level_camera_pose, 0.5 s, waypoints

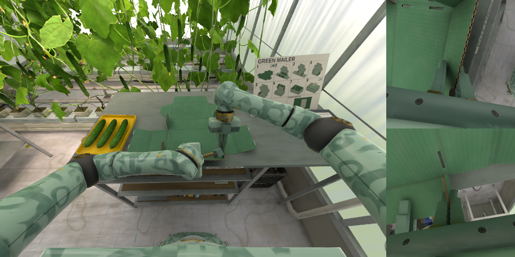R 120 450 300, 2 91 -42, 100 -1 4, 2. L 23 481 258, 20 85 49, 3 50 -87, 15. Base. Head 0 49. Camera 513, 0 75 66, 100 0 0
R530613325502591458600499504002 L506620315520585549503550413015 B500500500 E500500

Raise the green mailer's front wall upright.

R530614325502591458600499504030 L506620315520585549503550413000
